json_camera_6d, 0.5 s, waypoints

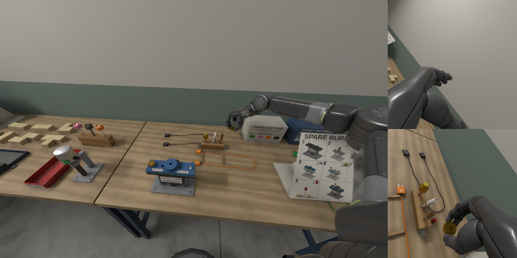R 217 -6 717, 0 77 63, -65 -48 59, 21, tips 14 29 124, 24 65 125, 6 65 125, -10 43 56, -22 42 51. L -264 -132 135, 50 -48 72, 84 47 -27, 96, tips 15 12 123, 21 -106 124, 4 -106 125, -13 -107 122, -28 -104 102. Base. Head -15 38. Camera 1431, 0 -78 -63
{"right": {"position": [0.217, -0.006, 0.717], "rotation": [-0.759, 0.413, -0.503, -0.651, -0.478, 0.590], "gripper": 0.021, "thumb": [0.014, 0.029, 0.124], "index": [0.024, 0.065, 0.125], "middle": [0.006, 0.065, 0.125], "ring": [-0.010, 0.043, 0.056], "little": [-0.022, 0.042, 0.051]}, "left": {"position": [-0.264, -0.132, 0.135], "rotation": [0.213, -0.743, -0.635, 0.841, 0.470, -0.267], "gripper": 0.096, "thumb": [0.015, 0.012, 0.123], "index": [0.021, -0.106, 0.124], "middle": [0.004, -0.106, 0.125], "ring": [-0.013, -0.107, 0.122], "little": [-0.028, -0.104, 0.102]}, "base": [0.000, 0.000, 0.000], "head": [-0.262, 0.662]}

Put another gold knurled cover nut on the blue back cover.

{"right": {"position": [0.136, 0.034, 0.642], "rotation": [-0.473, 0.552, -0.687, -0.881, -0.297, 0.368], "gripper": 0.006, "thumb": [0.016, 0.043, 0.120], "index": [0.023, 0.058, 0.124], "middle": [0.006, 0.059, 0.123], "ring": [-0.011, 0.043, 0.056], "little": [-0.021, 0.042, 0.051]}, "left": {"position": [-0.264, -0.132, 0.135], "rotation": [0.213, -0.743, -0.635, 0.841, 0.470, -0.267], "gripper": 0.096, "thumb": [0.015, 0.012, 0.123], "index": [0.021, -0.106, 0.124], "middle": [0.004, -0.106, 0.125], "ring": [-0.013, -0.107, 0.122], "little": [-0.028, -0.104, 0.102]}, "base": [0.000, 0.000, 0.000], "head": [-0.262, 0.662]}
